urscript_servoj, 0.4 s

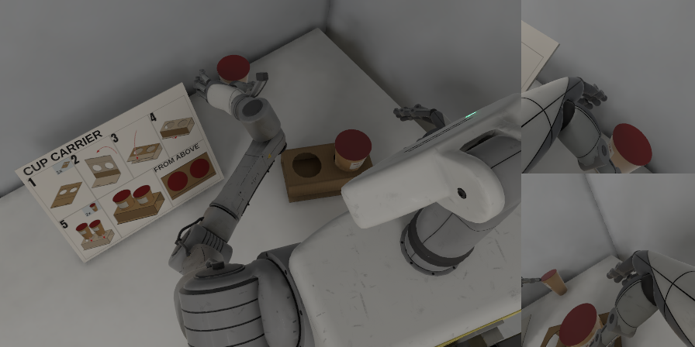R joints -30 50 -19 131 -9 -21 113, 421 -293 201, 42 73 -54, 87 -50 1, 104, tips 9 -10 133, 25 110 136, 6 112 135, -12 113 131. L joints 29 7 -45 77 -36 -66 145, 746 34 182, 75 -40 -53, -48 -88 -2, 104, tips 8 17 129, 25 -119 131, 7 -119 132, -11 -119 128. Torso joints 923. Base. Camera -51 238 1162, 45 -16 -88, -36 -93 -1
servoj([-0.5179, 0.8697, -0.3338, 2.2790, -0.1616, -0.3699, 1.9691]) # right
rq_move(0) # right
set_thumb([0.009, -0.010, 0.133]) # right
set_index([0.025, 0.110, 0.136]) # right
set_middle([0.006, 0.112, 0.135]) # right
set_ring([-0.012, 0.113, 0.131]) # right
servoj([0.5146, 0.1306, -0.7876, 1.3447, -0.6358, -1.1491, 2.5301]) # left
rq_move(0) # left
set_thumb([0.008, 0.017, 0.129]) # left
set_index([0.025, -0.119, 0.131]) # left
set_middle([0.007, -0.119, 0.132]) # left
set_ring([-0.011, -0.119, 0.128]) # left
set_torso([0.923])
set_base([0.000, 0.000, 0.0000])

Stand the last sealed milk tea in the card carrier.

servoj([-0.5171, 0.8690, -0.3343, 2.2776, -0.1614, -0.3689, 1.9689]) # right
set_thumb([0.008, -0.011, 0.133]) # right
set_index([0.025, 0.112, 0.135]) # right
set_middle([0.007, 0.112, 0.136]) # right
set_ring([-0.011, 0.113, 0.131]) # right
servoj([0.5079, 0.1218, -0.7841, 1.3322, -0.6303, -1.1569, 2.5404]) # left
set_ring([-0.011, -0.120, 0.128]) # left
set_base([0.000, 0.000, 0.0004])
